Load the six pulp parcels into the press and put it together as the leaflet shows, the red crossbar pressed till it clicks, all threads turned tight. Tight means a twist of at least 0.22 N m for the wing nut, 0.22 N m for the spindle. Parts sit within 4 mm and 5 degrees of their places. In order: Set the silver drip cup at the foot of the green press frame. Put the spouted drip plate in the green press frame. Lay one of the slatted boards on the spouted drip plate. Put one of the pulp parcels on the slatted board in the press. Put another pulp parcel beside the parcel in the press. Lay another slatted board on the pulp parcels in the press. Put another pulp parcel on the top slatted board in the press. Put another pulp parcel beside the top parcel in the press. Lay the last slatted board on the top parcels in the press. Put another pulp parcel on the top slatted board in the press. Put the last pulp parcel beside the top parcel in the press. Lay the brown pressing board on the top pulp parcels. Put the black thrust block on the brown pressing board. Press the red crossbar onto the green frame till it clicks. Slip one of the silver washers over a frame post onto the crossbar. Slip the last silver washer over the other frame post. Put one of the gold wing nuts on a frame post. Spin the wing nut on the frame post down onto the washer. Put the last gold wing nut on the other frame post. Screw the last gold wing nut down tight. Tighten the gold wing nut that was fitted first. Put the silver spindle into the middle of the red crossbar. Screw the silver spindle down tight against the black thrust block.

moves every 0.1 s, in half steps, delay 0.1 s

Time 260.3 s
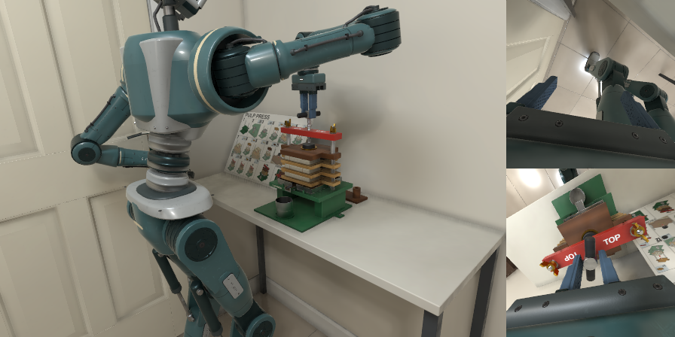C517 R541542509500600500454500589022e567489439 L425635540504599491583492444110e363556507

R500500500500500500500
hold
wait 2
R500500500500528500500
R500500500500558500500
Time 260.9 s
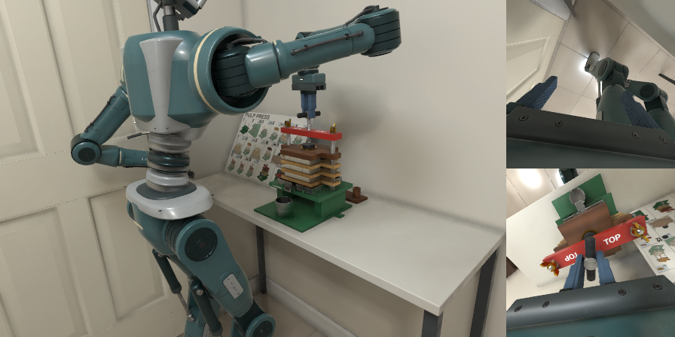C517 R541542509500600500454500589021e567489439 L425635540504599491583492445110e363556507

R500500500500578500500e496486500
R500500500500588498500
R500500500500594498500
R500500500500596498500
